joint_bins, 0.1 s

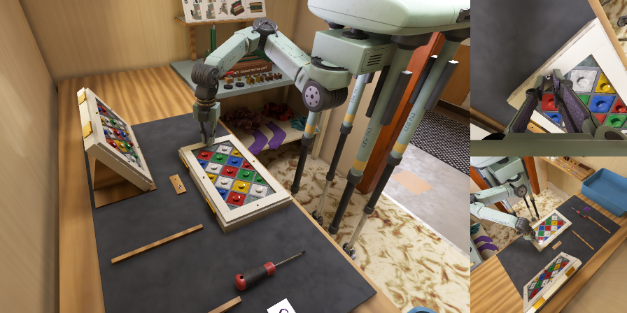R joints 89 109 -91 124 -74 79 165, 585 -174 67, 0 0 -100, -74 67 0, 15. Torso joints 617. Base. Camera 887 592 622, -38 -69 -61, -89 46 3

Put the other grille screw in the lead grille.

127 129 129 127 130 130 127 31 128 128 128 128
